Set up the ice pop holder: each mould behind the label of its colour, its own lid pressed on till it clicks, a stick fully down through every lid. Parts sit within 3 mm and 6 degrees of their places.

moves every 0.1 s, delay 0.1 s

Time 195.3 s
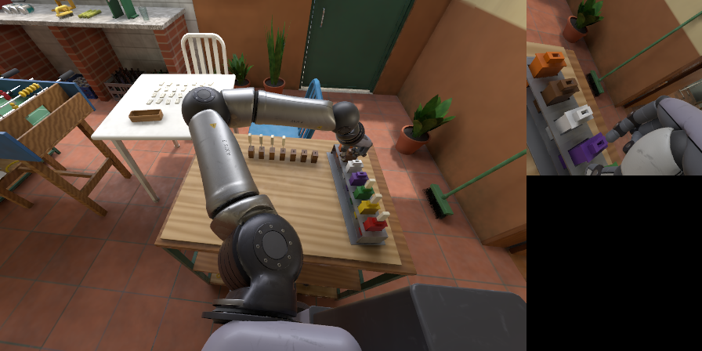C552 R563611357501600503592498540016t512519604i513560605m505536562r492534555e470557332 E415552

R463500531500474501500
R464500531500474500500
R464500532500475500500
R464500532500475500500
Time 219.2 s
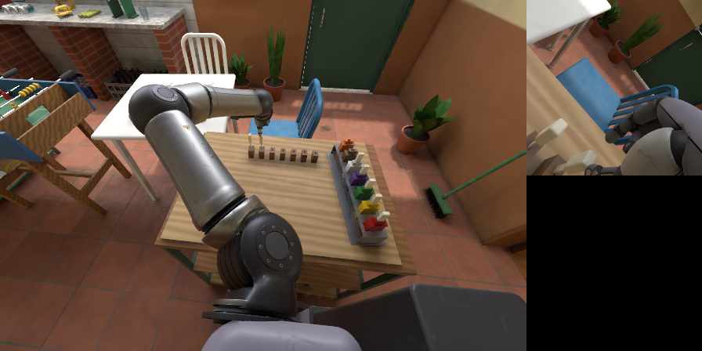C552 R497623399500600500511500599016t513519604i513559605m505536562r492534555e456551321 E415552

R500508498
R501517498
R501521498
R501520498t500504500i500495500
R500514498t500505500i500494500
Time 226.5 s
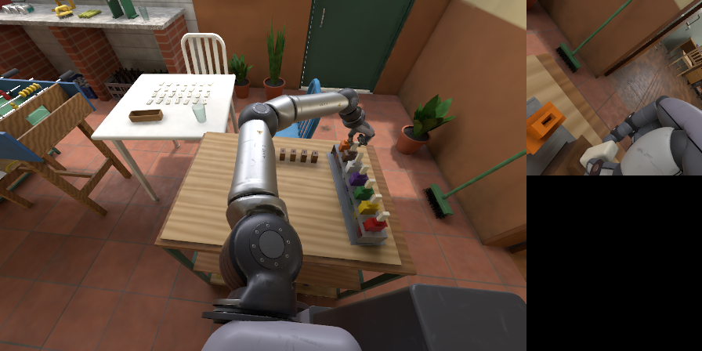C552 R584622380501600500600499496011t515522604i513554605m505538553r492536547e496570340 E415552

R463466506501487500500t499498501i500504500m500499503r500498505
R453474508501480501500t499499501m500499506r500498505
R451483508502477501500i500501500m500500505r500499504
R455490507502475501500t499500500i500501500r500500503
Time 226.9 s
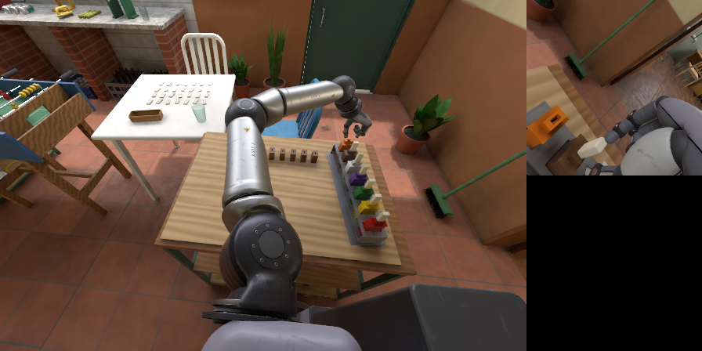C552 R573613383500600501599500510015t514519605i513559605m505536558r492534552e485565338 E415552

R457495507502475502500m500501503
R458497506502474502500m500500502r500500501
R457498506502474502500m500500502
R455498505502474502500
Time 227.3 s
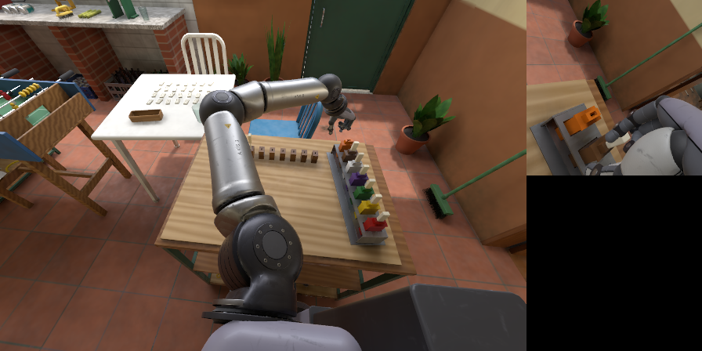C552 R560611385498600503593501537016t513519605i513560605m505536562r492534555e475558334 E415552

R452499505502474503500
R449500505501474503500
R444501506501474502500e478480482
R438501507500474501500e476483480
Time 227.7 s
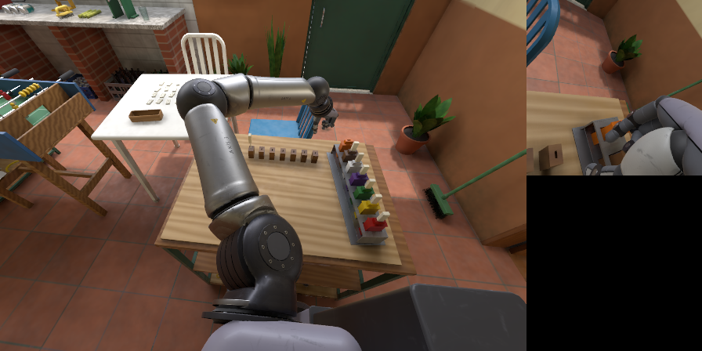C552 R545611387494600504579502561016t513519605i513560605m505536562r492533555e469551329 E415552

R433501508500474500500e474486478
R430502510499474499500e474489478
R429502512499474498500e475492479
R431503515499474497500e477496481
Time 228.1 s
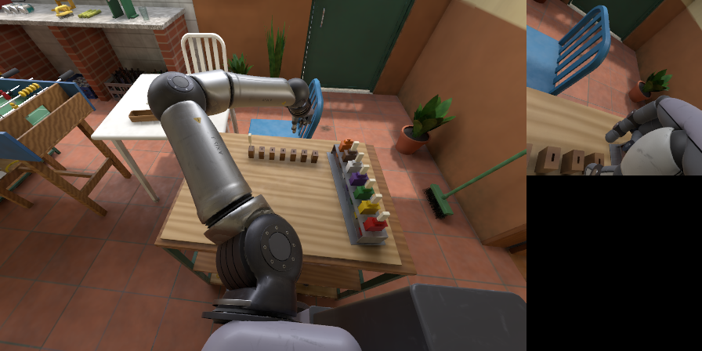C552 R525612390494600502559502581016t513519605i513560605m505536562r492533555e460546322 E415552

R433504516499474496500
R437507516500474496500
R439509515500475497500
R442513514500477497500
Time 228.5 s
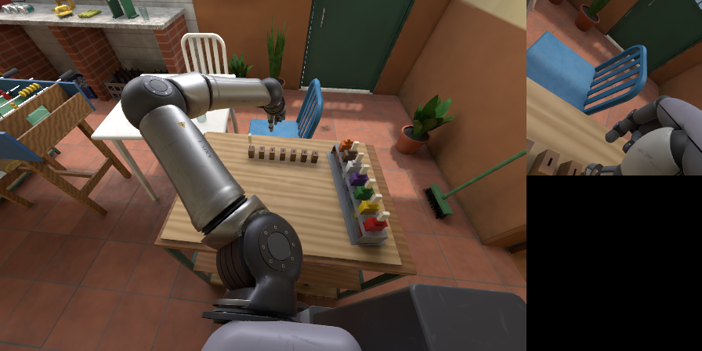C552 R505614395498600500534501594016t513519605i513560605m505536562r492533555e455546317 E415552

R446517513500481498500e491508496
R458521510500486499500
R472523506500490500500
R485518502
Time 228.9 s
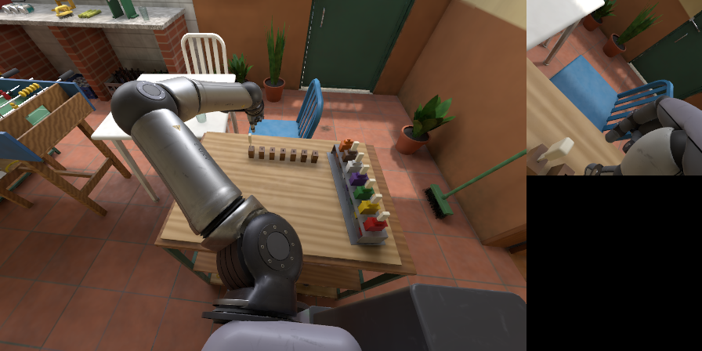C552 R489619400500600499515501599016t513519605i513560605m505536562r492533555e453548317 E415552

R494510500
R498503499501499500500
hold
hold
